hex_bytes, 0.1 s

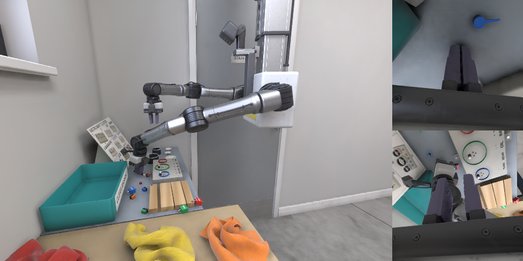R -235 167 979, 0 100 0, 100 0 1, 19. L -313 424 887, -15 99 8, 47 0 88, 1. Base. Camera 1292, 0 22 98, 100 1 0

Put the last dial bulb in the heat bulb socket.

800800800800800800CC980B8017C2800800800FFF800800800
